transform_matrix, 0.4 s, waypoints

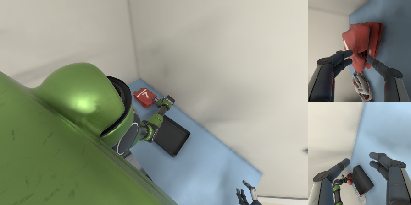R 447 -259 1012, 67 47 -58, -47 -33 -82, 46, tips 0 -32 145, 12 31 147, -12 31 147. L 541 560 924, 0 90 -44, 0 -44 -90, 32, tips 0 25 145, 12 -24 147, -12 -24 147. Base. Head 48 52. Camera 83 57 1780, 41 46 -79, 74 -67 0
right matrix: 0.576 -0.470 0.669 0.447 -0.818 -0.334 0.469 -0.259 0.003 -0.817 -0.576 1.012; gripper: 0.046; thumb: 0.000 -0.032 0.145; index: 0.012 0.031 0.147; middle: -0.012 0.031 0.147
left matrix: 1.000 0.002 -0.002 0.541 0.002 -0.440 0.898 0.560 0.001 -0.898 -0.440 0.924; gripper: 0.032; thumb: 0.000 0.025 0.145; index: 0.012 -0.024 0.147; middle: -0.012 -0.024 0.147
base: 0.000 0.000 0.000
head: 0.837 0.907

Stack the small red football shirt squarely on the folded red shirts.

right matrix: 0.576 -0.470 0.669 0.447 -0.818 -0.333 0.469 -0.259 0.002 -0.817 -0.576 1.012; middle: -0.012 0.032 0.147
left matrix: 1.000 0.003 0.001 0.538 0.001 -0.597 0.802 0.517 0.003 -0.802 -0.597 0.966; thumb: 0.000 0.026 0.145
head: 0.835 0.908
